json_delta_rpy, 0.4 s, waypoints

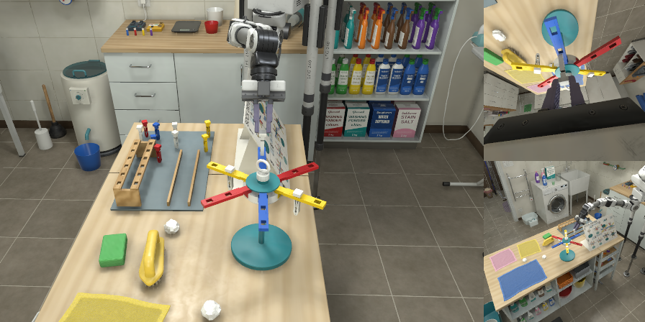R 981 309 1185, 53 24 -81, -42 91 -1, 19. Base. Camera 1858 696 1741, -73 -38 -57, -45 89 -1

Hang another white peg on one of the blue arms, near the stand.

{"arm": {"position": {"x": 2.4, "y": 1.0, "z": -24.6}, "rotation": {"roll": 0.2, "pitch": 0.6, "yaw": 0.9}, "grip": 0.00}, "base": {"forward": 0.0, "left": 0.1, "turn_left": 0.0}}
